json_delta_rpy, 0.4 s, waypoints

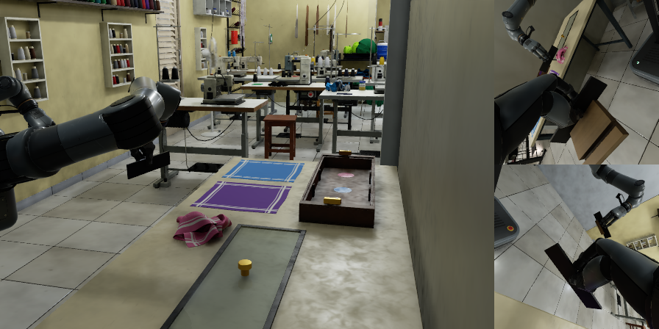R 494 -200 157, 29 5 -96, -17 99 -1, 0, tips 17 37 124, 24 54 125, 6 53 125, -13 48 121. L 496 238 148, 28 -4 -96, 17 99 1, 3, tips 17 -40 122, 25 -64 125, 6 -55 125, -13 -54 121. Base. Camera -502 -1136 501, 83 49 -26, 51 -86 -1

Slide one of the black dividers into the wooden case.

{"right": {"position": {"x": 0.6, "y": -0.3, "z": -0.3}, "rotation": {"roll": 0.0, "pitch": 0.1, "yaw": 0.0}, "thumb": {"thumb_x": 3.3, "thumb_y": 33.3, "thumb_z": -16.3}, "index": {"index_x": -2.0, "index_y": -25.5, "index_z": -13.6}, "middle": {"middle_x": 0.0, "middle_y": -3.1, "middle_z": -1.3}, "ring": {"ring_x": 0.9, "ring_y": -8.2, "ring_z": -4.3}}, "left": {"position": {"x": 0.4, "y": -0.3, "z": 0.2}, "rotation": {"roll": 0.1, "pitch": 0.1, "yaw": 0.0}, "grip": 0.00, "thumb": {"thumb_x": 6.0, "thumb_y": -29.0, "thumb_z": -15.0}, "index": {"index_x": -2.0, "index_y": 24.0, "index_z": -10.0}, "middle": {"middle_x": 0.0, "middle_y": 12.0, "middle_z": -7.0}, "ring": {"ring_x": 0.0, "ring_y": 5.8, "ring_z": -2.8}}, "base": {"forward": 73.5, "left": -0.1, "turn_left": -0.2}}
